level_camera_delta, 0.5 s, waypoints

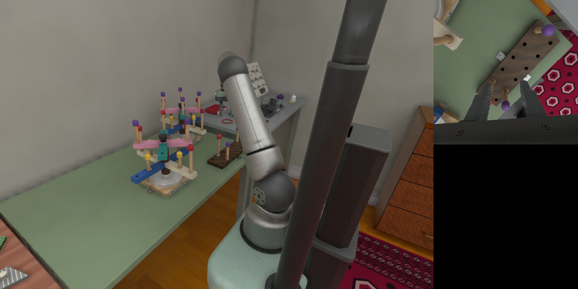R 62 399 1111, 0 100 -1, 98 0 20, 40. Base. Camera 618, 2 46 89, 100 -4 0

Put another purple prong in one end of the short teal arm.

R578582586501500500500 B500500500
